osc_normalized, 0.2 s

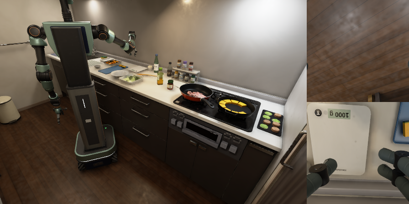R 501 -573 1045, 1 1 -100, 77 64 1, 52, tips 0 -36 145, 12 34 146, -12 34 146. L 140 316 504, 10 9 -99, -100 4 -9, 126, tips 0 75 145, 12 -74 147, -12 -74 147. Base. Camera -1387 -212 1487, 81 -28 -51, -31 -95 2

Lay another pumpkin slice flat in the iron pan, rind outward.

[-0.003, 0.000, 0.001, 0.000, 0.000, 0.000, 0.17, 0.000, 0.000, 0.000, 0.000, 0.000, 0.000, 0.000, 0.000, 0.000, 0.000, 0.000, 0.000, 0.000, 0.000, 0.000, -1.00, 0.000, 0.000, 0.000, 0.000, 0.000, 0.000, 0.000, 0.000, 0.000, 0.187, 0.150, 0.041]
